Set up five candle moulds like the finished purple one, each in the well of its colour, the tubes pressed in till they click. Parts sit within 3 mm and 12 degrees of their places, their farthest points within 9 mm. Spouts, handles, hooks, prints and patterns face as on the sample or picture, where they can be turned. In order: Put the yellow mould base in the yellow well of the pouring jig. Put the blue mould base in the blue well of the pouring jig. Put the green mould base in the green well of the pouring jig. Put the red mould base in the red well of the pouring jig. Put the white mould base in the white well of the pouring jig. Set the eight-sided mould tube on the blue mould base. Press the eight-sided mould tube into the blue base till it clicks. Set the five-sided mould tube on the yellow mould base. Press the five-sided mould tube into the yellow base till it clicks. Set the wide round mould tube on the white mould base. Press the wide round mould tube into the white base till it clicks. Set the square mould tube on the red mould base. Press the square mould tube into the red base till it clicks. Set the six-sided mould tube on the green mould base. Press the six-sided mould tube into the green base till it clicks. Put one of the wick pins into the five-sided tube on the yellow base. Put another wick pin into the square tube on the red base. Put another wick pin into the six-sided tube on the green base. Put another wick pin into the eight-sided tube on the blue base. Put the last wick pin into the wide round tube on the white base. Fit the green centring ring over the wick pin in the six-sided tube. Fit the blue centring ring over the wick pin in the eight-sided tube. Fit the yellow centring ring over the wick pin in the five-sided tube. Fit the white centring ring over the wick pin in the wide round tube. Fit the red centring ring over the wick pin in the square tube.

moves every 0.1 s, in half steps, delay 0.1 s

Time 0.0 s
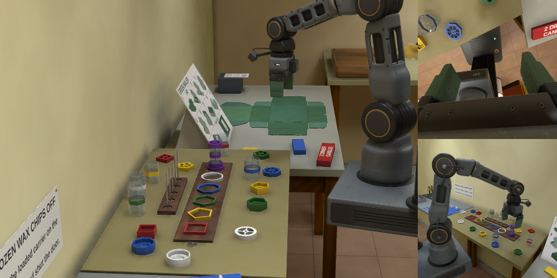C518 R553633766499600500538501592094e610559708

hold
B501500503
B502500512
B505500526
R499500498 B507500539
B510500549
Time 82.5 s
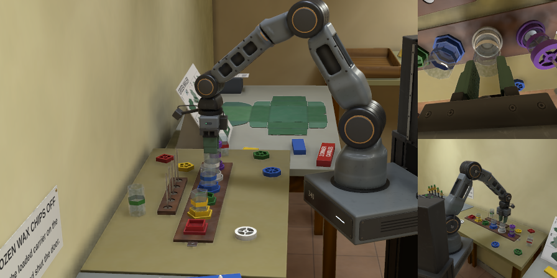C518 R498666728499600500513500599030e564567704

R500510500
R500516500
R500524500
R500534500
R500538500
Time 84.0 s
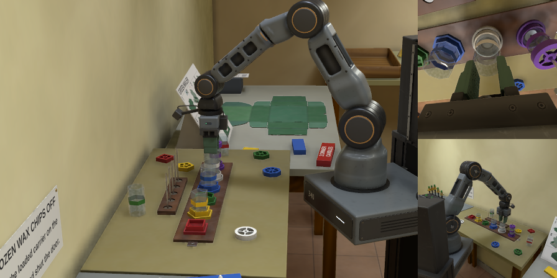C518 R498666728500600499513501599030e564567704

R500500500500500500528
hold
hold
hold
hold
hold
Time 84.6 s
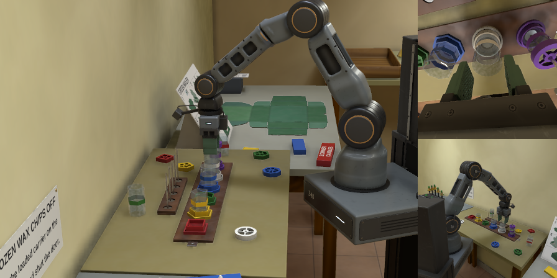C518 R498666728499600499513501599053e564567704

R500510500
R500528500
R500536500
R500528500
R500516500
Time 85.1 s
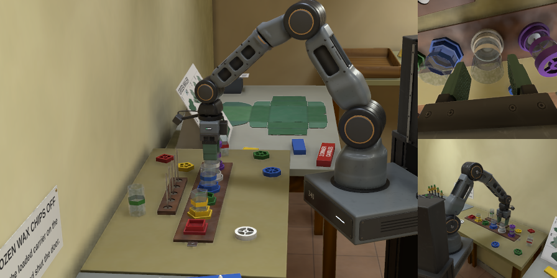C518 R498670728500600500513501599058e562569705

hold
R500502500
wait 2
R500500500500500500460
R500500500500500500460
R500500500500500500460
hold
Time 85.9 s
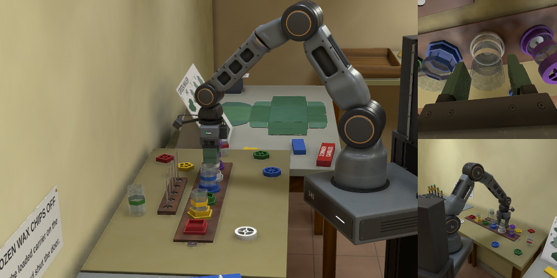C518 R498673728499600500513501599058e560570705

hold
R500500500500500500460
R500500500500500500490
R500500500500500500490
R500498500500500500490
R500494500
R500492500
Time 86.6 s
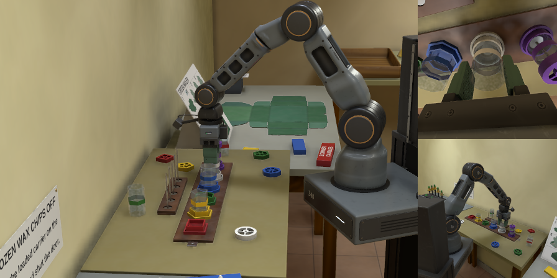C518 R498673728500600500513501599046e561570705

hold
hold
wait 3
R500504500
R500508500
hold
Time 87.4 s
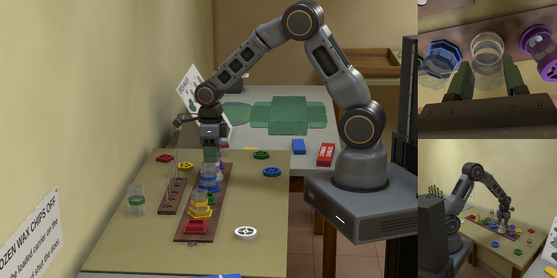C518 R498672728499600500513500599046e561569705

hold
hold
R500500500500500500514
hold
hold
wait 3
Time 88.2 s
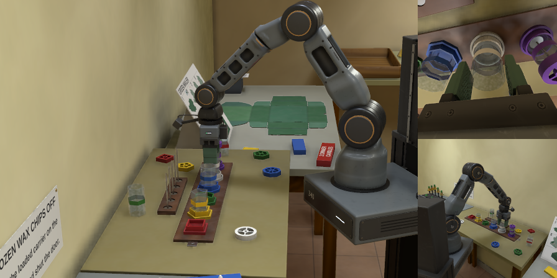C518 R498673728499600500513500599055e560570705

R500494500
R500486500
R500474500
R500464500
R500452504500498500500
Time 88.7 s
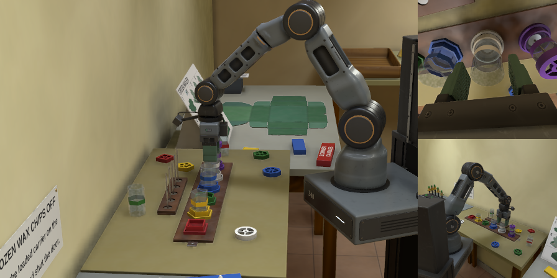C518 R498670728499600500513500599060e562569704

R501442513500496500500
R506442534500494500500
R511452561500494500500
R513470581500494500500
R514488590500492500500
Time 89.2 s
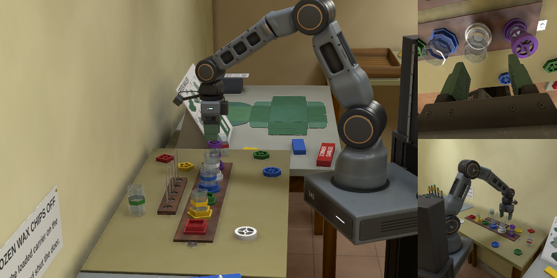C518 R499655736499600500509501600060e568566705

R513500592500492500500
R516508593502494499500
R516512593502494499500
R515512591500492500500
R515516591500492500500
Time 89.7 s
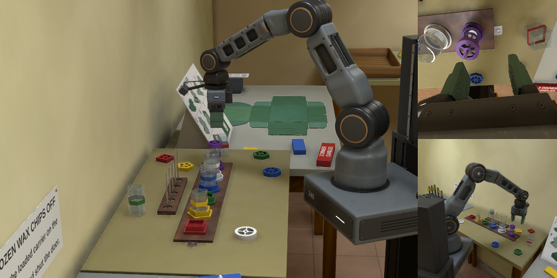C518 R503655761499600499502501600060e566570715

R514524590502494499500
R512532579502494499500
R510540559500492500500
R507540538501494502500
R502534520503494501500
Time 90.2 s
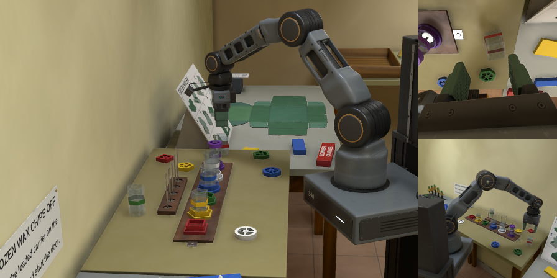C518 R507664784500600499494501600060e561580730

R501522506
hold
hold
hold
hold
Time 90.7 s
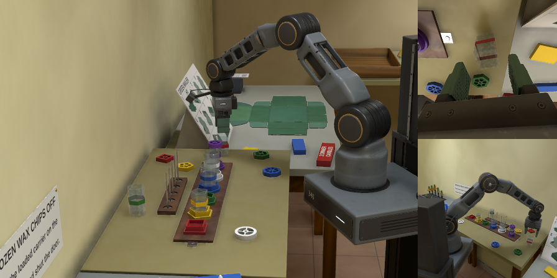C518 R507668786499600500492500600060e561581731

R499526498500496500493
R499548498500494500500
R500550500
R500538500
R502522499
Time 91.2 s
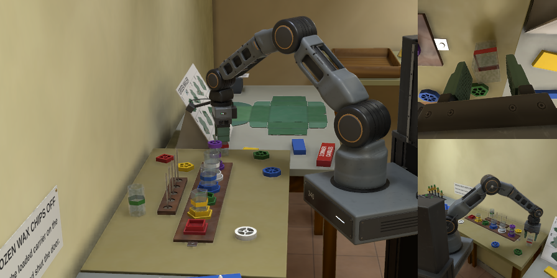C518 R507677786499600500490500599053e558584733

hold
R500500500
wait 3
R500500500500500500460
R500500500500500500460
R500500500500500500460
hold
hold
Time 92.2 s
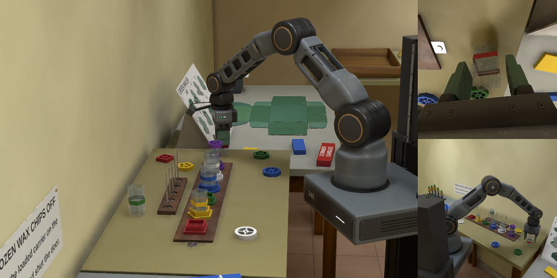C518 R507678786499600500490500599052e558585733

R500500500500500500460
R500500500500500500465
hold
R500492500
R500480500
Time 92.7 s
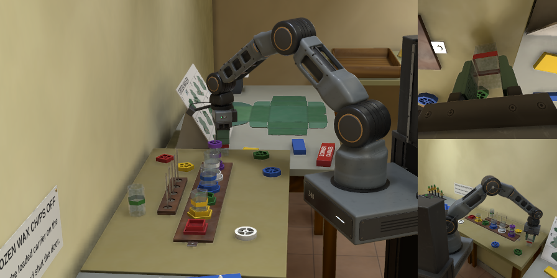C518 R507678786499600500490500599035e558585733

R499460498
R501440497
R499420491500502500500
R498408485498504501500
R495406473498504501500
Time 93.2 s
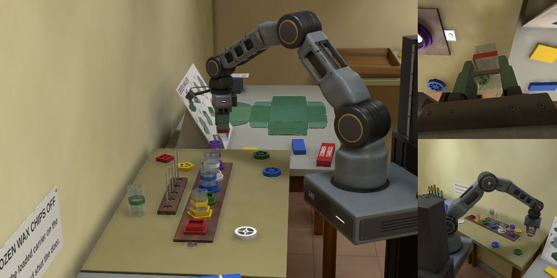C518 R507663785499600500491500600035e561579729

R493410457499504498500
R490426436499504498500
R487450417500504500500
R487474405500504500500
R485492402
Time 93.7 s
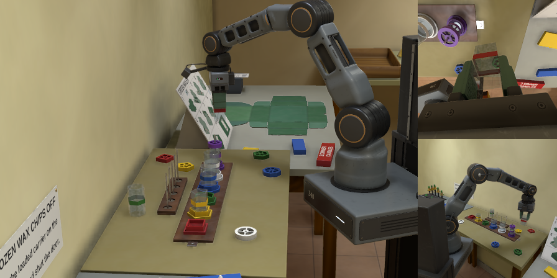C518 R504643765499600500495500600035e569568714

R484504400499502498500
R486508399500504500500
R486508399498504501500
R486506399498504501500
R483506398
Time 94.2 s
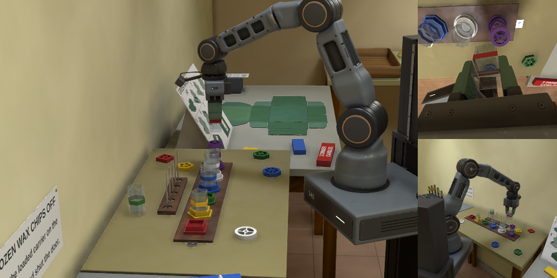C518 R500644737499600500498500600035e573563703

R483506398499504498500
R484508400
R484508400498504501500
R486506399498504501500
R486506399
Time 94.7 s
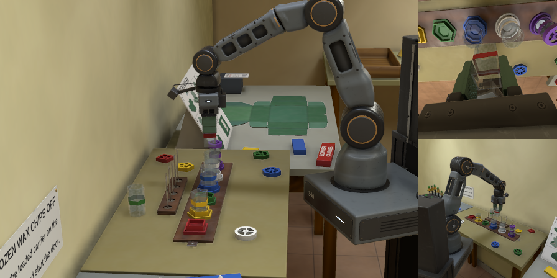C518 R497646711500600500502500600035e574562697

R484506400498504501500
R483506398
R483506398500504500500
R483508398500504500500
R484508400
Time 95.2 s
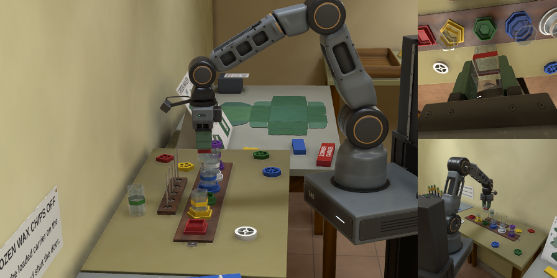C518 R493648683500600500505500600035e571563689

R484506400498504501500
R484508400
R484514400499504498500
R484526404
R484544412498504501500
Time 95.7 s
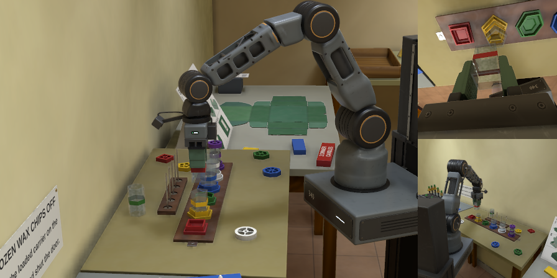C518 R489651655501600500509500600035e565567680

R488556430498504501500
R492564456
R496558477498502501500
R498544492498504501500
R499526498
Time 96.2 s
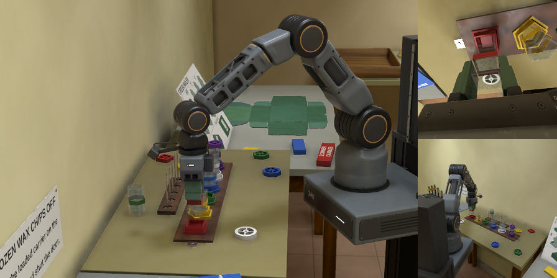C518 R487666641500600499511501599035e556574672

R500510500
hold
hold
hold
R500510500
R500520500
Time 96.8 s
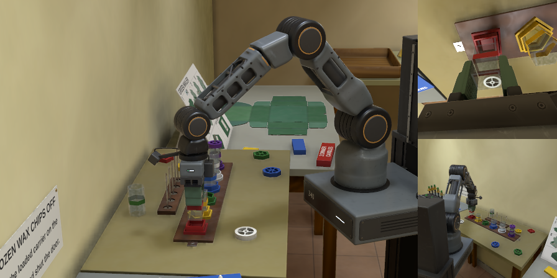C518 R487668641500600499512501599035e555575671

R500524500502498499500
R500520500
R500514500
R500510500
hold
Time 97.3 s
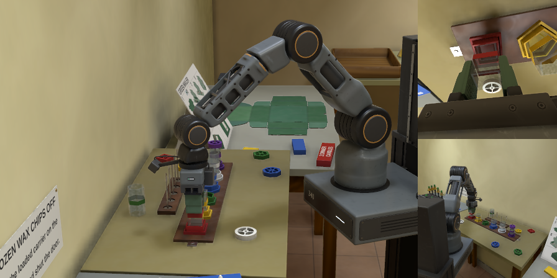C518 R487673641501600499511500599035e552577670

hold
R500502500500500500512
hold
hold
hold
hold
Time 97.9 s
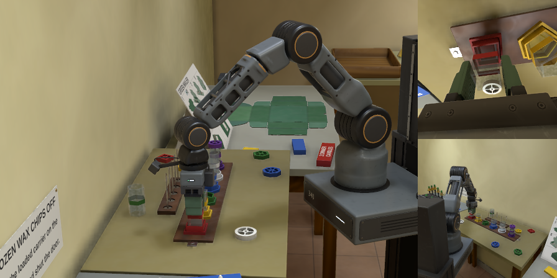C518 R487674641500600500511500599047e552577670

hold
R500494500
R500472500
R500450500
R500462500
hold
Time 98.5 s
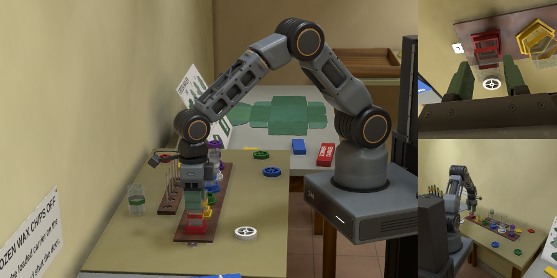C518 R487668641500600499511501599047e554575671

hold
hold
R500500500500500500472
hold
hold
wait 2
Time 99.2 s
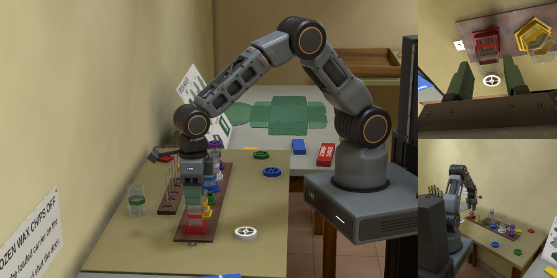C518 R487667641500600499511501599044e555575671

hold
hold
hold
hold
R500504500
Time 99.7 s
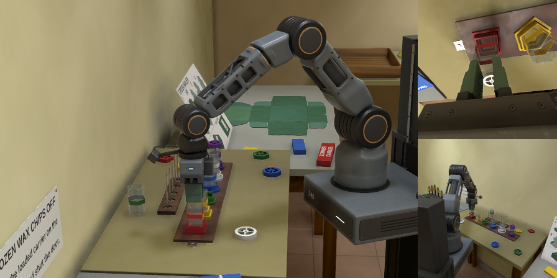C518 R487667641500600499511501599019e555575671

R500508500
R501514502
R501518502
R501528502500502500500
R500536500
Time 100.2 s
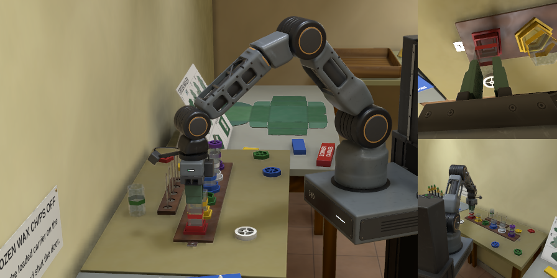C518 R487668641500600499512501599019e554575671

R500538500
R500534500
R501522502
R501510502
R501500502
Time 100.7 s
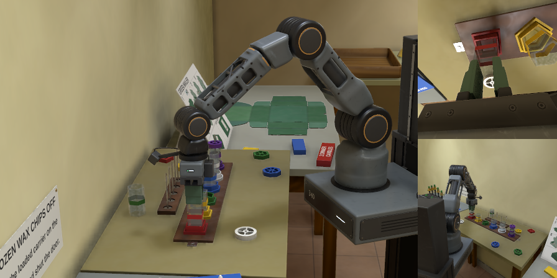C518 R487668641500600499512501599019e554575671

R500492500
R500492500
hold
hold
R500498500500500500528
hold
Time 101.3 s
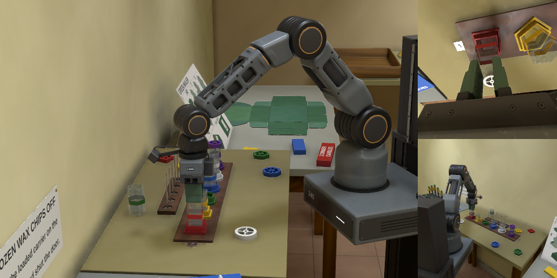C518 R487667641500600499512501599019e555574671

R500500500
hold
hold
hold
hold
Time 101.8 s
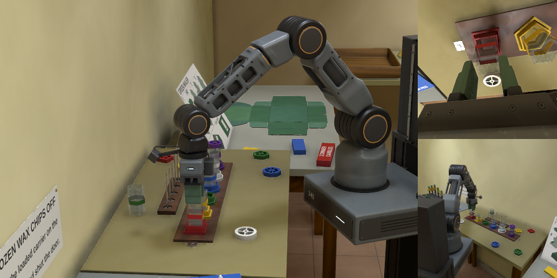C518 R487667641500600499512501599044e555574671

hold
R500504500
R500520500
R500534500
R500532500
